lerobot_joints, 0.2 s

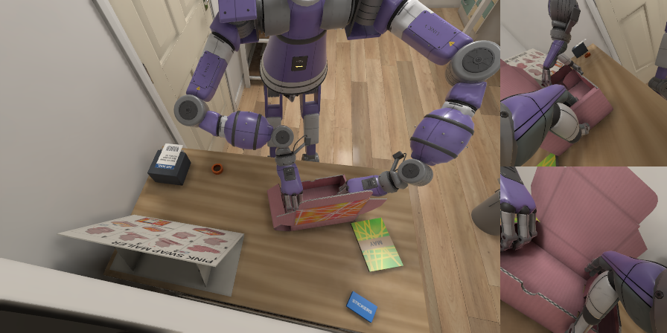R joints 72 37 -90 113 6 -72 83, 467 -52 51, 17 1 -99, 98 13 17, 96, tips 15 -17 120, 21 108 123, 4 107 125, -14 118 116. L joints 100 42 -122 79 -27 39 80, 457 137 27, -1 -13 -99, 4 99 -13, 4, tips 16 -45 121, 21 -65 124, 4 -63 124, -13 -61 121. Torso joints 478. Base. Camera 813 -128 828, -53 -8 -84, 1 99 -10
{"right_j1.pos": 71.9, "right_j2.pos": 36.8, "right_j3.pos": -89.8, "right_j4.pos": 113.3, "right_j5.pos": 5.8, "right_j6.pos": -71.7, "right_j7.pos": 83.1, "right_grip.pos": 100, "right_thumb_x.pos": 15.2, "right_thumb_y.pos": -16.9, "right_thumb_z.pos": 120.0, "right_index_x.pos": 20.7, "right_index_y.pos": 108.2, "right_index_z.pos": 122.8, "right_middle_x.pos": 4.2, "right_middle_y.pos": 106.8, "right_middle_z.pos": 124.9, "right_ring_x.pos": -13.9, "right_ring_y.pos": 118.0, "right_ring_z.pos": 116.3, "left_j1.pos": 100.0, "left_j2.pos": 42.2, "left_j3.pos": -122.3, "left_j4.pos": 79.2, "left_j5.pos": -27.2, "left_j6.pos": 38.9, "left_j7.pos": 79.6, "left_grip.pos": 4, "left_thumb_x.pos": 15.9, "left_thumb_y.pos": -45.2, "left_thumb_z.pos": 121.2, "left_index_x.pos": 20.5, "left_index_y.pos": -64.5, "left_index_z.pos": 124.0, "left_middle_x.pos": 4.2, "left_middle_y.pos": -62.8, "left_middle_z.pos": 123.7, "left_ring_x.pos": -12.7, "left_ring_y.pos": -61.4, "left_ring_z.pos": 120.6, "t1.pos": 478.4, "forward.pos": 0.0, "left.pos": 0.0, "turn_left.pos": 0.0}

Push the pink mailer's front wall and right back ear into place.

{"right_j1.pos": 72.6, "right_j2.pos": 37.4, "right_j3.pos": -89.3, "right_j4.pos": 114.1, "right_j5.pos": 9.5, "right_j6.pos": -71.6, "right_j7.pos": 81.9, "right_grip.pos": 100, "right_thumb_x.pos": 15.3, "right_thumb_y.pos": -16.6, "right_thumb_z.pos": 119.8, "right_index_x.pos": 20.8, "right_index_y.pos": 108.8, "right_index_z.pos": 123.0, "right_middle_x.pos": 4.2, "right_middle_y.pos": 107.0, "right_middle_z.pos": 124.5, "right_ring_x.pos": -12.9, "right_ring_y.pos": 103.3, "right_ring_z.pos": 122.0, "left_j1.pos": 100.2, "left_j2.pos": 41.9, "left_j3.pos": -122.2, "left_j4.pos": 79.2, "left_j5.pos": -27.1, "left_j6.pos": 38.8, "left_j7.pos": 79.7, "left_grip.pos": 0, "left_thumb_x.pos": 18.0, "left_thumb_y.pos": -67.2, "left_thumb_z.pos": 110.2, "left_index_x.pos": 20.5, "left_index_y.pos": -51.6, "left_index_z.pos": 119.9, "left_middle_x.pos": 4.3, "left_middle_y.pos": -57.0, "left_middle_z.pos": 121.5, "left_ring_x.pos": -12.6, "left_ring_y.pos": -60.4, "left_ring_z.pos": 120.2, "t1.pos": 478.0, "forward.pos": 0.0, "left.pos": 0.0, "turn_left.pos": 0.0}
